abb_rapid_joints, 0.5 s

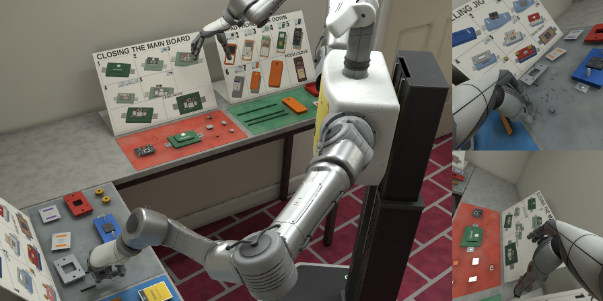R joints 9 135 -30 134 76 -19 56, 483 -474 241, 0 0 -100, 100 0 0, 104, tips 9 -10 133, 25 112 135, 7 113 135, -11 113 131. L joints 49 77 -72 111 38 -48 83, 650 381 27, 2 -12 -99, -98 -20 0, 0, tips 18 -39 123, 19 -64 124, 7 -47 72, -11 -44 65. Torso joints 668. Base. Camera 278 1295 1096, 7 -81 -58, -100 -9 1
T_ROB_R: MoveAbsJ [9.3,135.0,-30.4,134.3,76.1,-18.9,56.4], vmax, fine, tool0;
T_ROB_R: g_MoveTo 103.7;
T_ROB_R: Set_thumb [8.8,-10.0,133.1];
T_ROB_R: Set_index [24.9,112.3,134.9];
T_ROB_R: Set_middle [6.5,112.7,135.3];
T_ROB_R: Set_ring [-11.4,113.1,131.3];
T_ROB_L: MoveAbsJ [49.0,76.9,-72.1,111.5,37.8,-48.2,82.9], vmax, fine, tool0;
T_ROB_L: g_MoveTo 0.0;
T_ROB_L: Set_thumb [17.7,-39.2,122.9];
T_ROB_L: Set_index [18.5,-63.7,124.4];
T_ROB_L: Set_middle [7.1,-47.2,72.3];
T_ROB_L: Set_ring [-10.9,-44.2,64.7];
Set_torso [668.2];
Set_base [0.0,0.0,0.0];

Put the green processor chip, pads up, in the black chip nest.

T_ROB_R: MoveAbsJ [9.3,134.9,-30.4,134.3,75.9,-18.9,56.5], vmax, fine, tool0;
T_ROB_R: Set_thumb [8.8,-9.9,133.1];
T_ROB_L: MoveAbsJ [50.3,77.6,-72.5,112.0,39.1,-48.4,82.6], vmax, fine, tool0;
T_ROB_L: Set_thumb [17.7,-44.0,121.3];
T_ROB_L: Set_index [19.0,-58.9,122.4];
T_ROB_L: Set_middle [7.1,-47.1,71.8];
T_ROB_L: Set_ring [-10.9,-44.4,64.4];
